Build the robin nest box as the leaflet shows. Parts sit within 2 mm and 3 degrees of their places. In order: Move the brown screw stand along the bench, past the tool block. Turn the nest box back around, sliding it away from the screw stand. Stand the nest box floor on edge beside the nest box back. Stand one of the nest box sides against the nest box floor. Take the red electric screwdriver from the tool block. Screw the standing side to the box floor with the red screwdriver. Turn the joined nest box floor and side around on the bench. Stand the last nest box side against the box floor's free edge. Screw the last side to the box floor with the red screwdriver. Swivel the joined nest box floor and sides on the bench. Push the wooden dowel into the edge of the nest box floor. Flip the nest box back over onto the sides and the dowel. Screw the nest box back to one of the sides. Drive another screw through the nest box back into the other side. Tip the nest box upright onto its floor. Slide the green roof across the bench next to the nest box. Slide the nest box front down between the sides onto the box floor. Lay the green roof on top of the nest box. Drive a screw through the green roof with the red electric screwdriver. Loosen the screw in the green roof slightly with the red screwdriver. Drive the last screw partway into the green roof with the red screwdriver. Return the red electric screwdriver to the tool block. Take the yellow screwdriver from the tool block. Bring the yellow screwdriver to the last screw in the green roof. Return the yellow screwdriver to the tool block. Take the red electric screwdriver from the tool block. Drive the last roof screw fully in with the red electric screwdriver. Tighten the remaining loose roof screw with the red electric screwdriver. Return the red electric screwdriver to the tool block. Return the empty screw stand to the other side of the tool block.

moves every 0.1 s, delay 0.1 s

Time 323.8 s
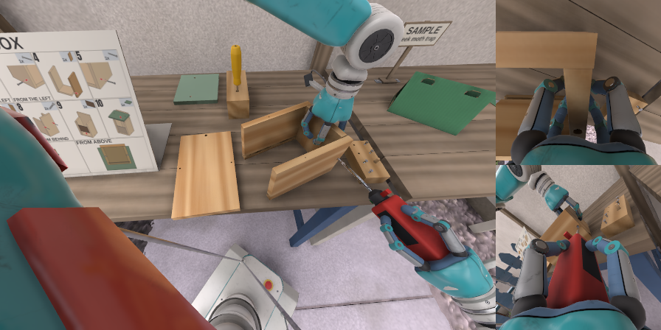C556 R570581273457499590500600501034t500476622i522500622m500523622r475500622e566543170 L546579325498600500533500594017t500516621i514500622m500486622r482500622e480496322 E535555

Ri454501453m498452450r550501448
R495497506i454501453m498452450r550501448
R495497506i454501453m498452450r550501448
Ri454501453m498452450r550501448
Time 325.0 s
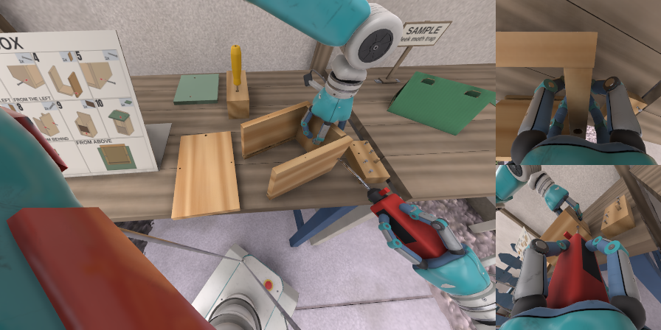C556 R570581274457499590500600502034t500476622i522500622m500523622r475500622e565543171 L546579325498600500533500595017t500516621i514500622m500486622r482500622e480496322 E535555

Ri454501453m498452450r550501448
Ri454501453m498452450r550501448
R496497506i454501453m498452450r550501448
Ri454501453m498452450r550501448
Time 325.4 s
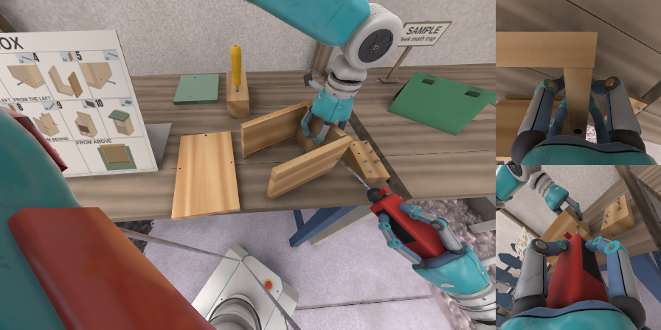C556 R570581274457499590500600502034t500476622i522500622m500523622r475500622e565543171 L546579325498600500533500595017t500516621i514500622m500486622r482500622e480496322 E535555

R495497507i454501453m498452450r550501448
R494497508i454501453m498452450r550501448
R494497509i454501453m498452450r550501448
Rt500539468i453500451m500452451r550500450
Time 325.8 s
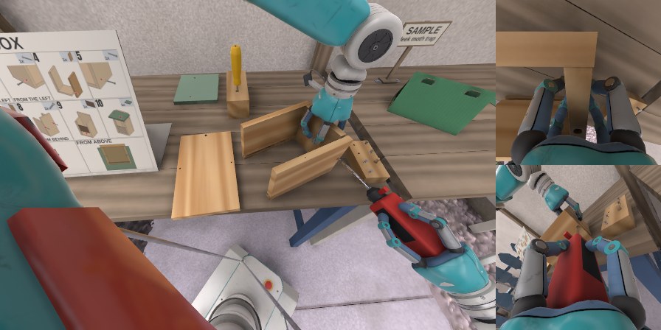C556 R570581274457499590500600502034t500475622i522500622m500523622r475500622e565543171 L545579325498600501532500595017t500516621i514500622m500486622r482500622e480496323 E535555

R494496508
R494496509
R494497509
R494497509
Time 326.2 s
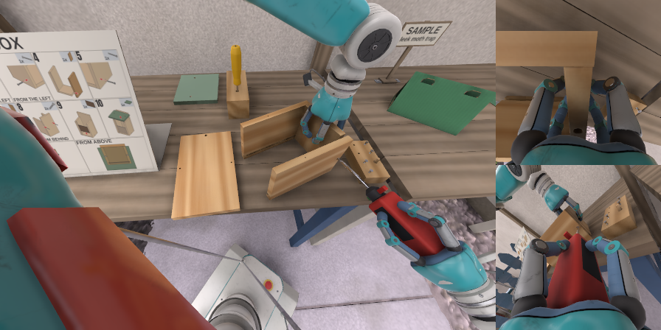C556 R570581275457499590500600502034t500476622i522500622m500523622r474500622e565543172 L545579326498600501532500595017t500516621i514500622m500486622r482500622e480496323 E535555

hold
R493497509
hold
R494496509
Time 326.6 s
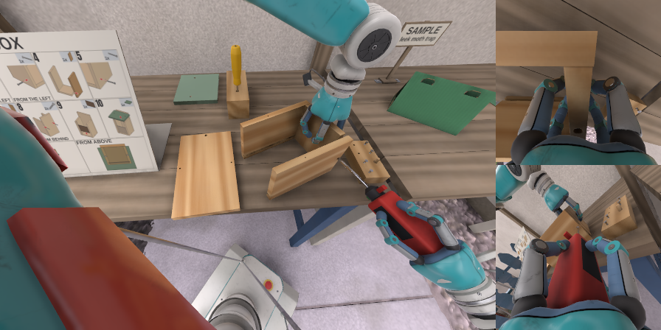C556 R570581275457499590500600502034t500476622i522500622m500523622r474500622e565543172 L545579326498600501532500595017t500516621i514500622m500486622r482500622e480496323 E535555

R494496509
hold
R493497509
R493497510
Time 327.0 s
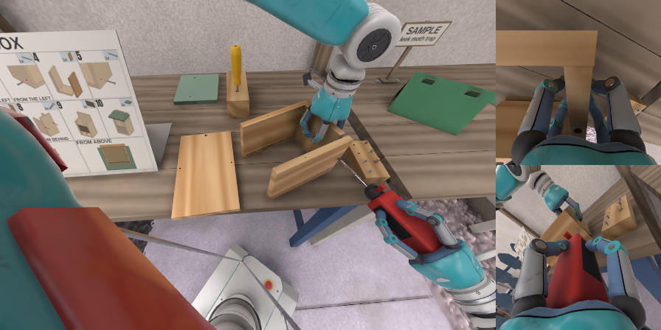C556 R569581276457499590500600502034t500476622i522500622m500523622r474500622e565543172 L545579326498600501532500595017t500516621i514500622m500486622r482500622e480496323 E535555

hold
hold
hold
R493496509
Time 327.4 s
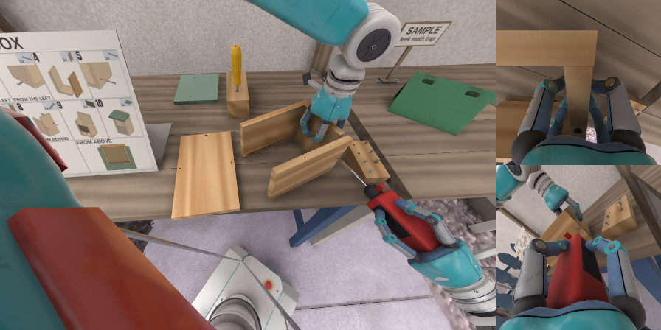C556 R569581276457499590500600502034t500476622i522500622m500523622r474500622e565543173 L545579326498600501532500595017t500516621i514500622m500486622r482500622e480496323 E535555

R493496510
hold
hold
hold
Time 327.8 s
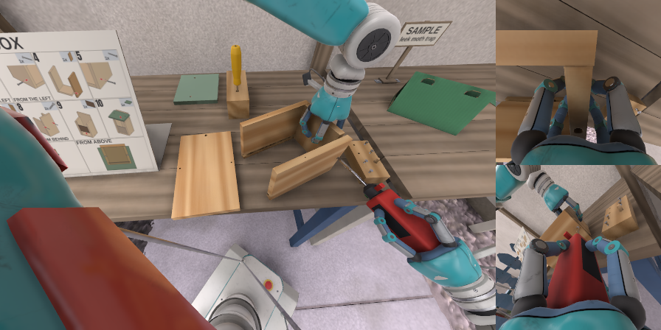C556 R569581276457499590501600502034t500476622i522500622m500523622r474500622e565543173 L545579326498600501532500595017t500516621i514500622m500486622r482500622e480496323 E535555

hold
R493497510
hold
hold
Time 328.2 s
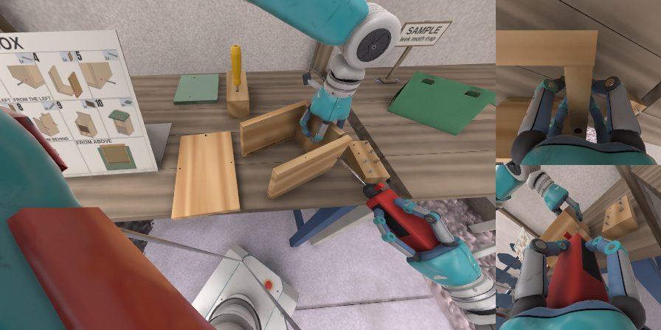C556 R569581277457499590501600502034t500475622i522500622m500523622r474500622e565543173 L545579326498600501532500595017t500516621i514500622m500486622r482500622e480496323 E535555

R494496509
R494496509
R493496510
hold
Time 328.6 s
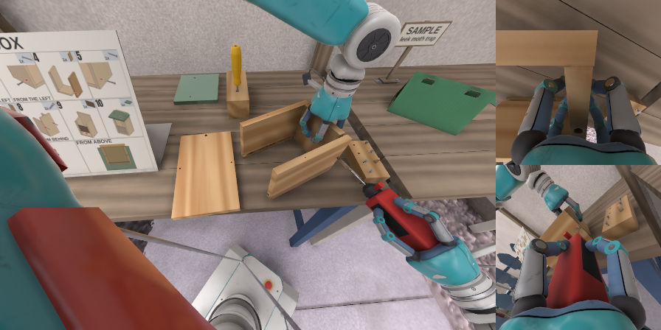C556 R569581277457499590501600502034t500476622i522500622m500523622r474500622e565543173 L545579326498600501532500595017t500516621i514500622m500486622r482500622e480496323 E535555

hold
hold
hold
R493496510
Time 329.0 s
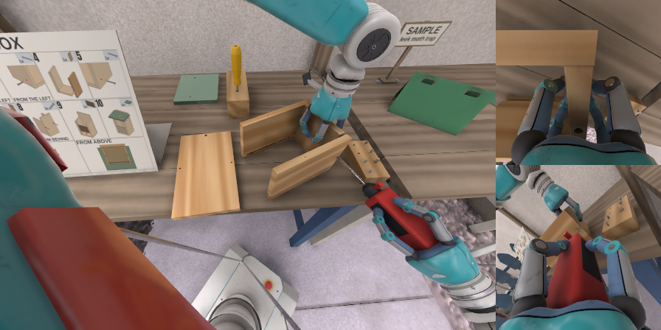C556 R569581277457499590501600502034t500476622i522500622m500523622r474500622e565543173 L545579326498600501532500595017t500516621i514500622m500486622r482500622e480496323 E535555

hold
hold
hold
hold
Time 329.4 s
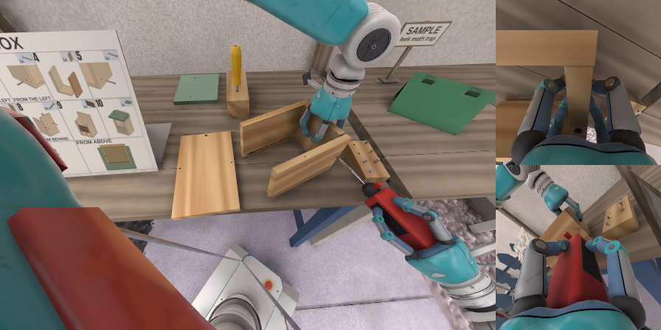C556 R569581277457499590501600502034t500476622i522500622m500523622r474500622e565543173 L545579326498600501532500595017t500516621i514500622m500486622r482500622e480496323 E535555

R493496510
hold
L507498485
L507498484499502497500
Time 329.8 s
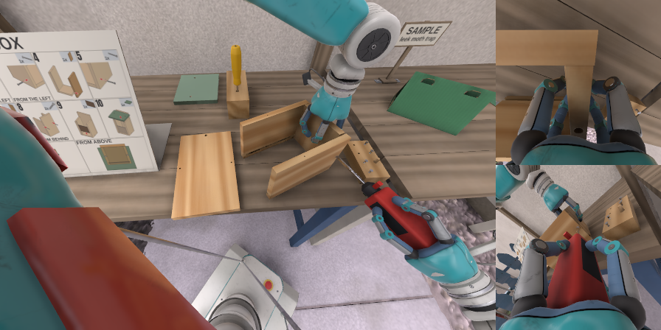C556 R569581277457499590501600502034t500476622i522500622m500523622r474500622e565543174 L545579326498600501532500595017t500516621i514500622m500486622r482500622e480496323 E535555

L508498483
L508498482499502497500
L509498481
L509498481499502497500
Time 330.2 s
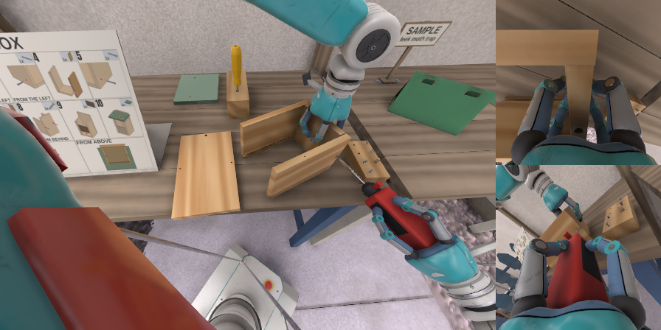C556 R569581277457499590501600502034t500475622i522500622m500523622r474500622e565543173 L545579326499600502532499595017t500516621i514500622m500486622r482500622e479496323 E535555

hold
hold
R493496510
hold
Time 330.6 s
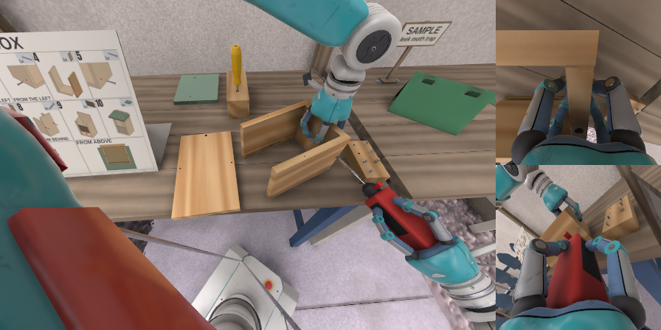C556 R569581277457499590501600502034t500475622i522500622m500523622r474500622e565543173 L545579325499600502532498595017t500516621i514500622m500486622r482500622e479496323 E535555

hold
hold
L508499483
R493496511
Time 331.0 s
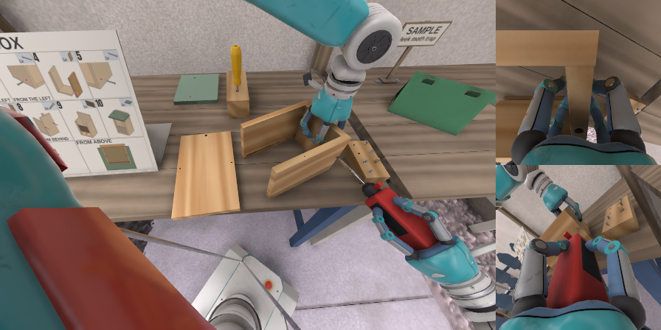C556 R569581277457499590501600502034t500475622i522500622m500523622r474500622e565543173 L545579325499600502532498595017t500516621i514500622m500486622r482500622e480496323 E535555

hold
R492496511
R492496511
R492496512
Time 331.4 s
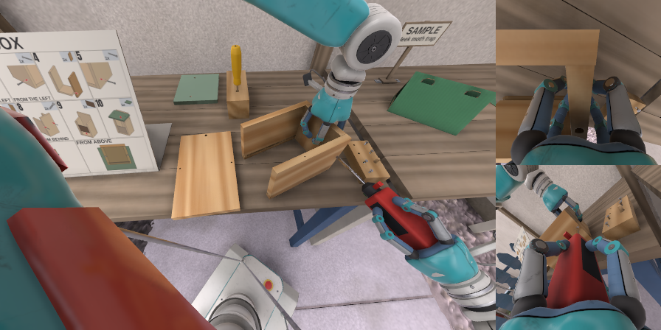C556 R569581277457499590501600502034t500475622i522500622m500523622r474500622e565543174 L545579325499600502532498595017t500516621i514500622m500486622r482500622e479496323 E535555

hold
hold
hold
hold
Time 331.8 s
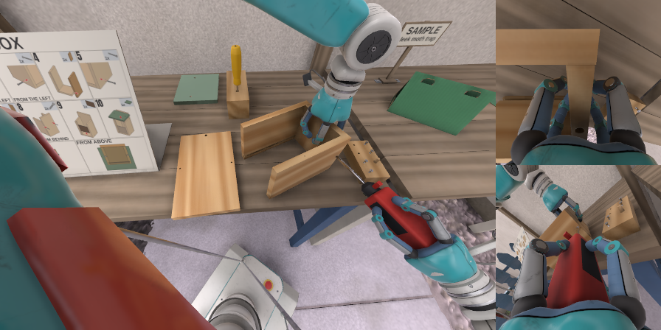C556 R569581278457499590501600502034t500475622i522500622m500523622r474500622e565543174 L545579325499600502532498595017t500516621i514500622m500486622r482500622e479496323 E535555

hold
hold
R492496512
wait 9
R492496511
hold
hold
hold
hold
hold
hold
R492496512
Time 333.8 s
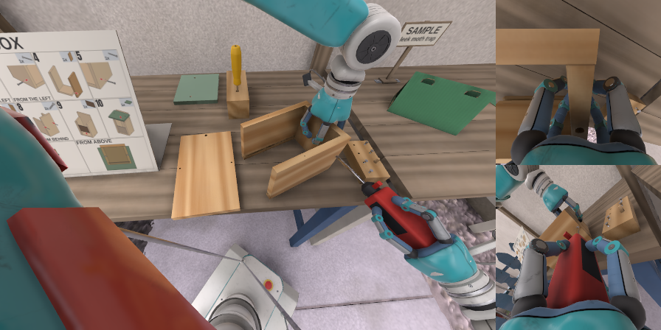C556 R569581278457498590502600502034t500475622i522500622m500523622r474500622e565543174 L545579326499600502532498595017t500516621i514500622m500486622r482500622e479496323 E535555

hold
hold
R492496511
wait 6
R492496512
hold
hold
hold
R492496510 L508498484
R493496508 L507498485
R494496506 L506498487
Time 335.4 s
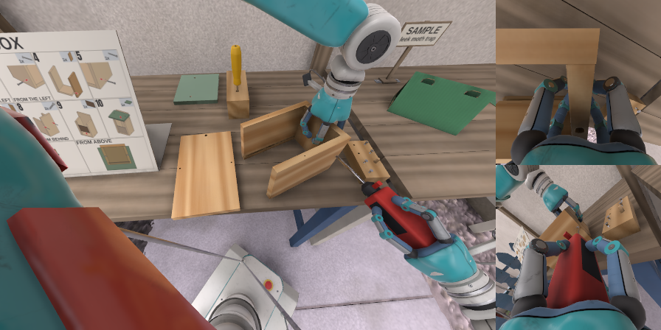C556 R569581278457498590501600502034t500475622i522500622m500523622r474500622e565543174 L545579325499600502532499595017t500516621i514500622m500486622r482500622e479496323 E535555

R495496505 L505498489
R496496504 L504498490
R497497502 L503498492
R498497501 L503498494
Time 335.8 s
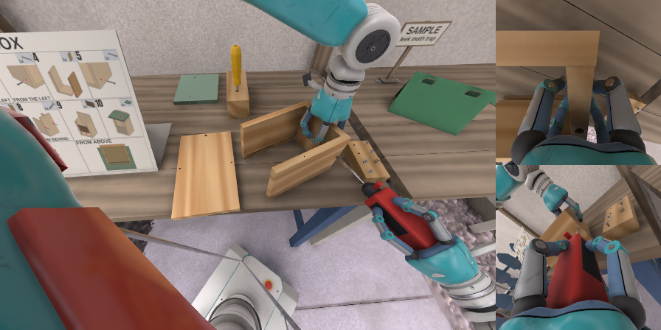C556 R569581277457499590501600502034t500476622i522500622m500523622r474500622e565543173 L545579325500600501533499595017t500516621i514500622m500486622r482500622e479496323 E535555

R499497499 L502498496
R502497494
R504497489 L501498497
R508498483
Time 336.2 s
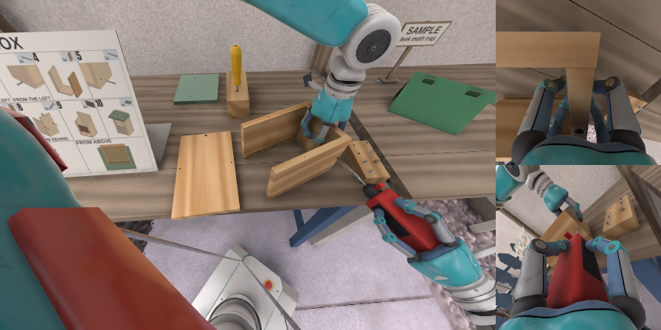C556 R569580275457499590500600501035t500476622i522500622m500523622r474500622e565543171 L546579324500600500534500594017t500516621i514500622m500486622r482500622e479496323 E535555

R510498478
R511498476
R510498477
R509498481
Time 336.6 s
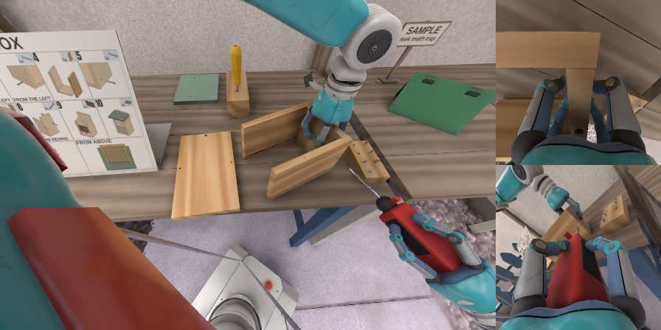C556 R574580266457499590500600501035t500476622i522500622m500523622r475500622e566542164 L546579324500600500534500594017t500516621i514500622m500486622r482500622e479496323 E535555

R507498485
R503498492
hold
hold
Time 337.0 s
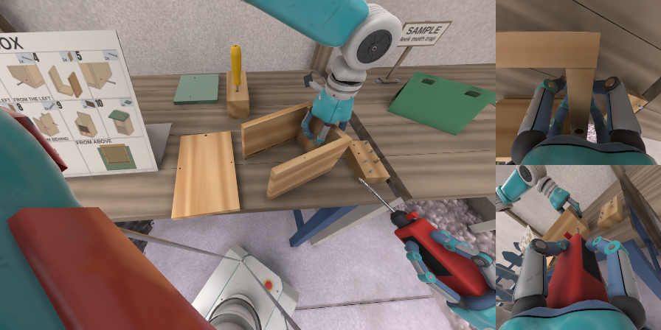C556 R576580261457499590500600501035t500476622i522500622m500523622r475500622e567541161 L546579324500600500534500594017t500516621i514500622m500486622r482500622e479496323 E535555

hold
hold
R503493500499501499500 L499494500501499499500
R506486500497503498500 L499490500501498499500
R511477501495505497500 L498488501501495498500
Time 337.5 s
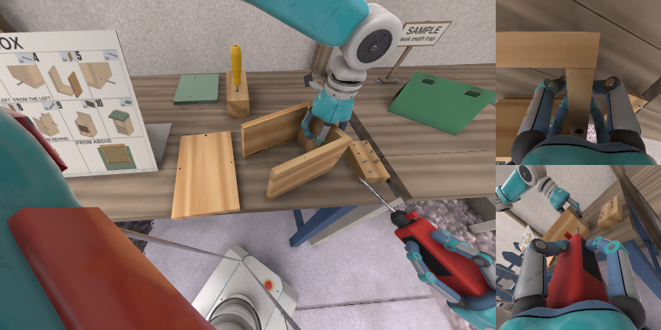C556 R577579262458500591501600500035t500476622i522500622m500523622r475500622e567541159 L546578324500600500533500594017t500516620i514500622m500486622r482500622e479495324 E535555

R516469503494506496500 L496488502501491499500
R523460504492507494500 L494489504500487499500t500467470
R526455504490509493500 L493491505500485500500
R529454503490510493500 L491494506500483500500
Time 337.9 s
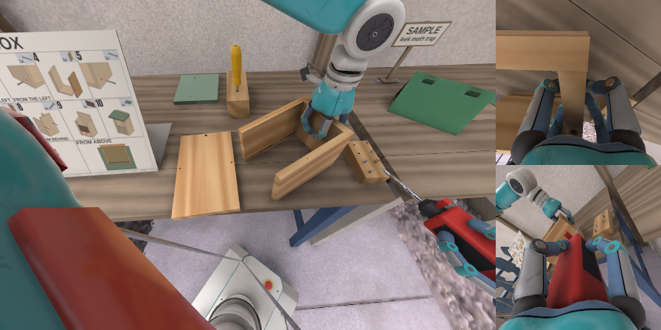C556 R585566263468513594507599488034t500476622i522500622m500523622r475500622e577534149 L544574326502600501519499598016t500515620i514500622m500486622r482500622e475494327 E535555

R532455502490510494500 L491495505500482501500
R536462500490510495500 L491496506499481501500
R539469497490510495500e561438498 L491497506499481501500
R540482490490509496500e543446498 L491497506499481501500
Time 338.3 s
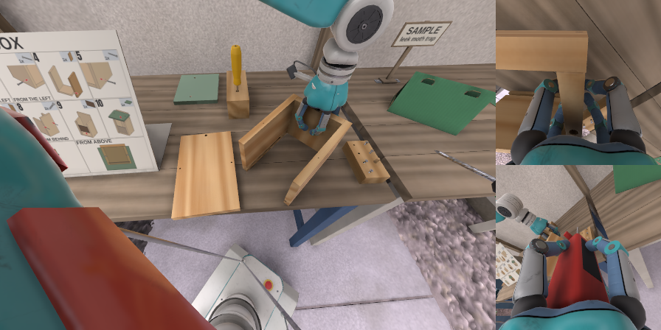C556 R600550264484531594513595471034t500476622i522500622m500523622r475500622e603512144 L541574329501600501492499600016t500515620i514500622m500486622r482500622e471494329 E535555

R535493483490509496500e517469492 L490497505499482501500
R522504475489510496500 L490497504499482501500
R511510469488510497500 L490497505500481501500
R500511468489509497500 L491496506500481500500e492498504
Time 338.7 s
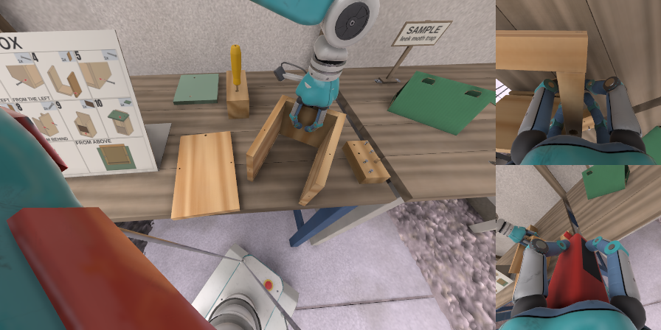C556 R613549255498546589514588454034t500476622i522500622m500523622r475500622e602506138 L537574331500600501465499593016t500515620i514500622m500486622r482500622e468495330 E535555

R492508471491507497500 L491497506499482500500e492498504
R489503478494505498500 L491497506499482500500e492499503
R489499485496504499500 L491498505499482500500e492502502
R493498492 L492499505499484500500e493502502
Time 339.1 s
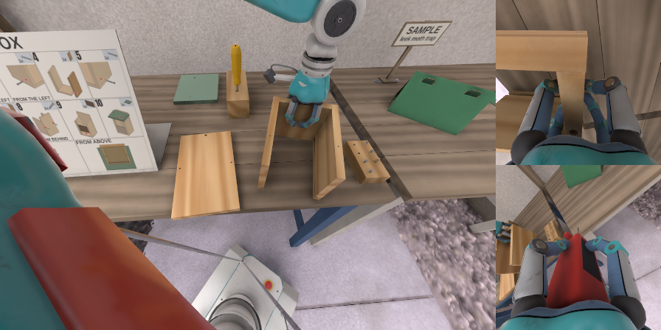C556 R611553245508556582512581443034t500476622i522500622m500523622r475500622e592511130 L533574334500600502440499580016t500515620i514500622m500486622r482500622e465495332 E535555

L492502504499486500500e495503501
L494504503499489500500e497503500
L496505502499493500500
L498505501
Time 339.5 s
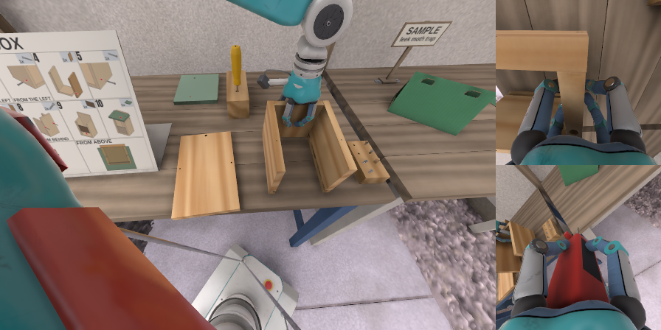C556 R610553243509557581511581442034t500476622i522500622m500523622r475500622e591511130 L531576336500600501426499567016t500516620i514500622m500486622r482500622e463496332 E535555

L499504500500499500500
R500498499
hold
hold
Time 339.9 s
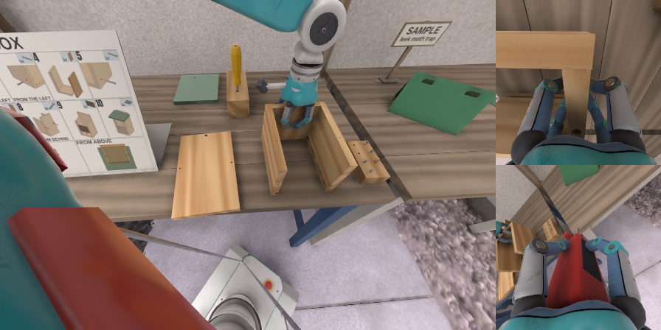C556 R610553243509557582511581442034t500476622i522500622m500523622r475500622e591511130 L530577337500600500425500566017t500516620i514500622m500486622r483500622e463497331 E535555

hold
L500500499
L500501499
L500503499
L500503499
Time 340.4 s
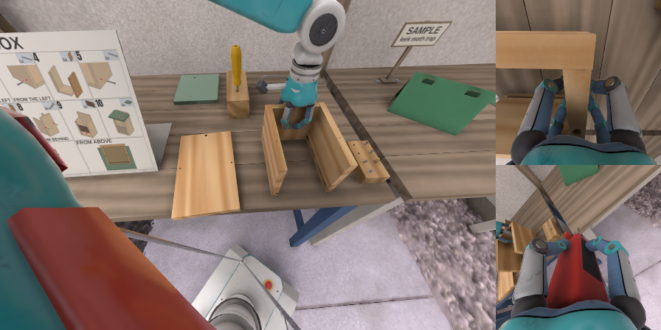C556 R610553243509557582511581442034t500476622i522500622m500523622r475500622e591511130 L530578337500600500425500566017t500516620i514500622m500486622r483500622e463497331 E535555

L500503499
L500497499500500500500
hold
hold
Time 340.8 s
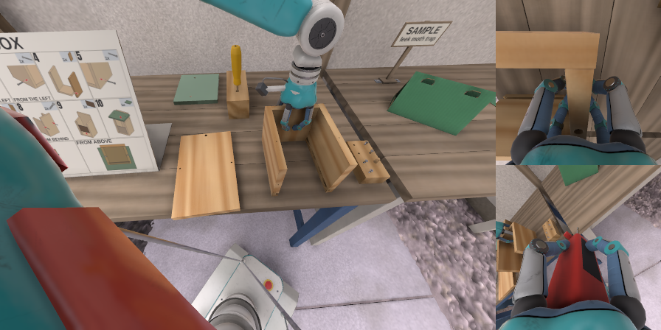C556 R610553243509557582511581442034t500476622i522500622m500523622r475500622e591511130 L530579337500600498425501566017t500516620i514500622m500486622r482500622e463498331 E535555

hold
hold
hold
L499499500503500501500t500473480i461500462m500540460r542500462
Lt500490495i483500490m500518490r518500491
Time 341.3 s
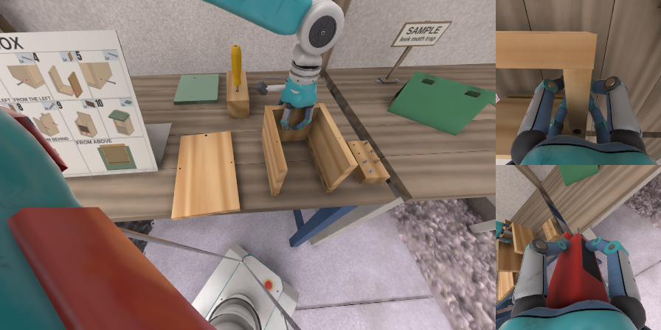C556 R610553243509557582511581442034t500476622i522500622m500523622r475500622e591511130 L530579337500600499425501566017t500516620i514500622m500486622r482500622e463498331 E535555

Lt500501500i501500500m500499500r499500500
L500498499502499500500t500502500i502500500m500498500r498500500
L500498499t500502500i503500500m500497500r496500500
Lt500503500i503500500m500496500r496500500
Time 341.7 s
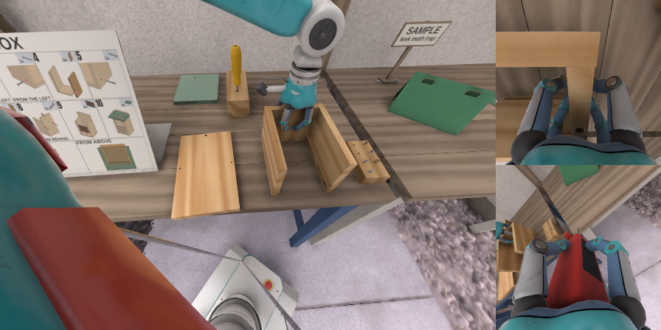C556 R610553243509557582511581442034t500476622i522500622m500523622r475500622e591511130 L530579337500600501425499566022t500519621i516500623m500484623r481500623e464498331 E535555

Lt500514501i517500500m500483500r486500500
Lt500519501i519500500m500480500r486500500
Lt500513501i514500500m500486500r489500500
Lt500503500m500494500
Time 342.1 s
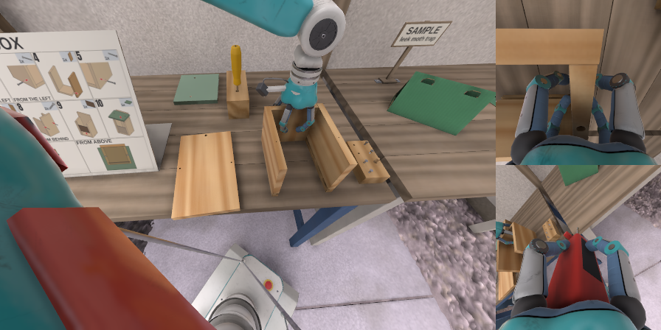C556 R610553243509557582511581442034t500476622i522500622m500523622r475500622e591511130 L530579337500600502424499566053t500534622i531500623m500468623r468500623e464498331 E535555

Lt500498500
hold
hold
hold
L499492499
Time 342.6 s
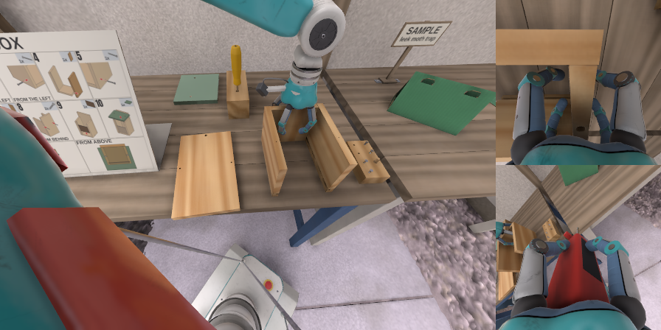C556 R610553243509557582511581442034t500476622i522500622m500523622r475500622e591511130 L530579337500600502424499566056t500534623i535500623m500465623r465500623e464498331 E535555

L499485499
L500475500
L500468499
L500464499
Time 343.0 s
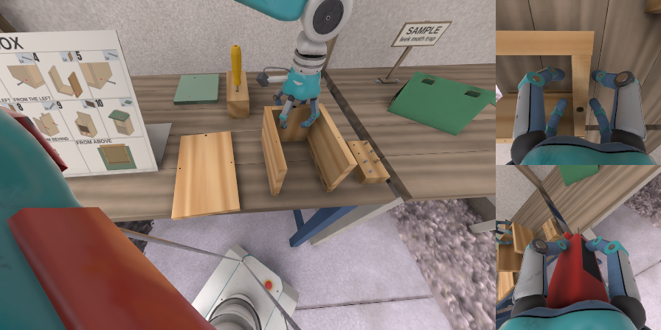C556 R610553243509557582511581442034t500476622i522500622m500523622r475500622e591511130 L531570337500600502424499566056t500534623i535500623m500465623r465500623e462493334 E535555

L499465500
L499472500
L499481499
L499490499
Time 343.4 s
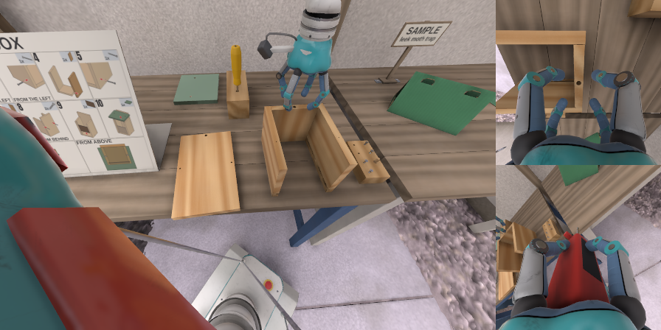C556 R610553243509557582511581442034t500476622i522500622m500523622r475500622e591511130 L530559337500600502425499566056t500534623i535500623m500465623r465500623e460488336 E535555

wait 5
L500499499
hold
hold
hold
L499496500500498500500t500493500i492500500m500508500r508500500
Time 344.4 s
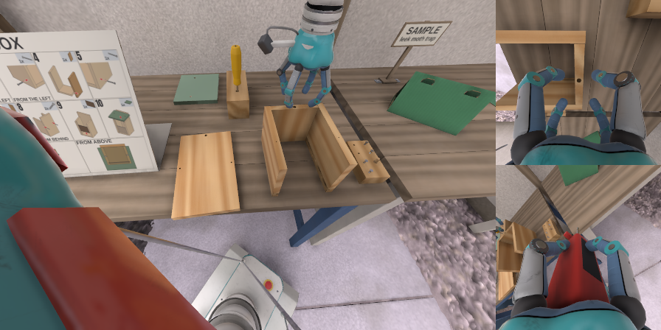C556 R610553243509557582511581442034t500476622i522500622m500523622r475500622e591511130 L530558337500600502424499566056t500534623i535500623m500465623r465500623e460487336 E535555

L499493500500496500500t500489500i489500500m500511500r511500500
L497490502500493500500t500489500i489500500m500511500r511500500
L494489504499490500500t500495500i494500500m500505500r506500500
L489488508499486499500t500490496i483500493m500517493r517500493
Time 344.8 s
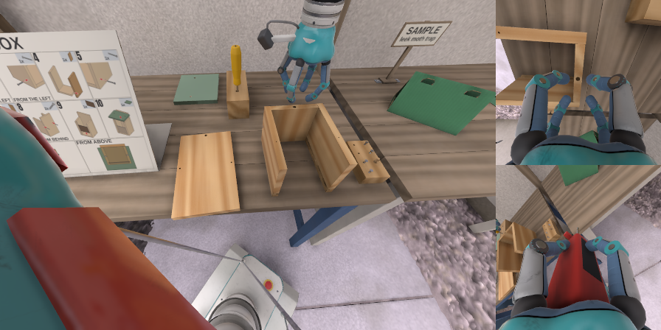C556 R610553243509557582511581442034t500476622i522500622m500523622r475500622e591511130 L529554338499600501418499558034t500523623i524500623m500476623r476500623e459486337 E535555

L485489512500484499500t500498500i498500500m500503500r503500500
L482491515500483500500t500494498i490500496m500510496r510500496
L480493516500482500500t500480489i473500483m500527483r527500483e482493505
L479494517499482500500t500498500i497500500m500503500r503500500
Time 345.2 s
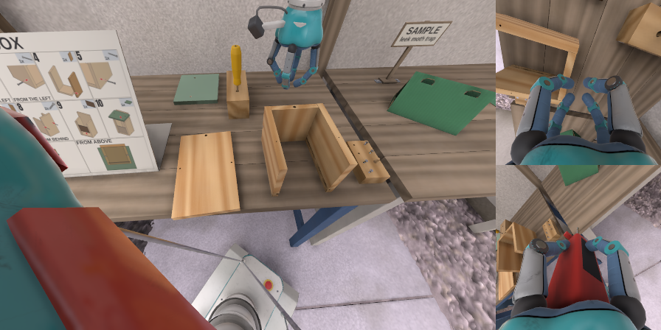C556 R610553243509557582511581442034t500476622i522500622m500523622r475500622e591511130 L524551343500600501408499539019t500517621i515500620m500485620r485500620e453485339 E535555

L480494517499483500500t500488494i484500491m500517491r517500491
L482496515500485500500t500511506i514500507m500488507r486500507
L485496511500488499500r487500506
L489497508500492499500t500510505i513500506m500488505
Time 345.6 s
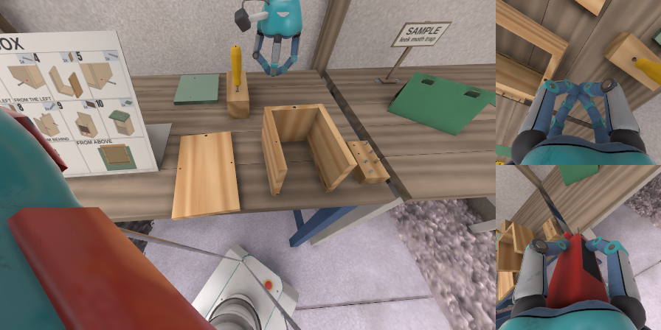C556 R610553243509557582511581442034t500476622i522500622m500523622r475500622e591511130 L515550350500600500401500514016t500516621i513500620m500487621r487500621e444483341 E535555

L493497505500495500500
L497498502500497500500
hold
hold
